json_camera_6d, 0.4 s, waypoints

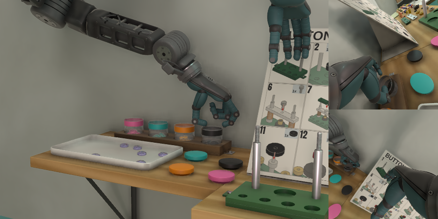R 230 -105 949, 0 98 17, 50 -15 85, 96, tips 15 -12 123, 21 106 124, 4 106 125, -13 107 122. L 124 46 1206, 3 97 23, -98 -1 17, 21, tips 17 -22 107, 17 -72 108, 6 -43 74, -10 -40 66. Camera 312, 0 -98 -17
{"right": {"position": [0.230, -0.105, 0.949], "rotation": [-0.864, -0.088, 0.496, 0.503, -0.149, 0.851], "gripper": 0.096, "thumb": [0.015, -0.012, 0.123], "index": [0.021, 0.106, 0.124], "middle": [0.004, 0.106, 0.125], "ring": [-0.013, 0.107, 0.122]}, "left": {"position": [0.124, 0.046, 1.206], "rotation": [-0.172, 0.234, -0.957, -0.985, -0.014, 0.173], "gripper": 0.021, "thumb": [0.017, -0.022, 0.107], "index": [0.017, -0.072, 0.108], "middle": [0.006, -0.043, 0.074], "ring": [-0.010, -0.040, 0.066]}}

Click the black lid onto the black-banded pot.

{"right": {"position": [0.229, -0.105, 0.949], "rotation": [-0.865, -0.089, 0.495, 0.502, -0.149, 0.852], "gripper": 0.096, "thumb": [0.015, -0.012, 0.123], "index": [0.021, 0.106, 0.124], "middle": [0.004, 0.106, 0.125], "ring": [-0.013, 0.107, 0.122]}, "left": {"position": [0.127, 0.049, 1.118], "rotation": [0.243, 0.189, -0.951, -0.970, 0.048, -0.239], "gripper": 0.021, "thumb": [0.017, -0.022, 0.106], "index": [0.017, -0.072, 0.108], "middle": [0.006, -0.043, 0.074], "ring": [-0.010, -0.040, 0.066]}}
